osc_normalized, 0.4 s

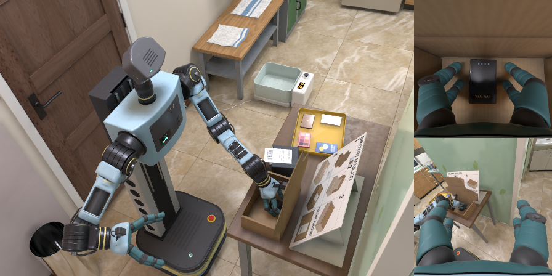R 374 -443 392, 76 53 -37, 47 -85 -24, 112, tips 19 -66 131, 19 66 131, -19 66 131, -19 -66 131. L 575 17 29, 53 0 -85, 0 -100 0, 72, tips 19 44 131, 19 -44 131, -19 -44 131, -19 45 131. Base. Camera 824 -773 1348, -39 55 -74, 88 46 -11

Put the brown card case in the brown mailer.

[0.000, 0.000, 0.000, 0.000, 0.000, 0.000, -1.00, 0.000, 0.000, 0.000, 0.000, 0.000, 0.000, 0.000, 0.000, 0.000, 0.000, 0.000, 0.000, -0.028, 0.009, 0.307, 0.000, 0.000, 0.000, -0.89, 0.000, 0.105, 0.000, 0.000, -0.105, 0.000, 0.000, -0.103, 0.004, 0.000, 0.101, 0.000, 0.000, 0.000, 0.000]
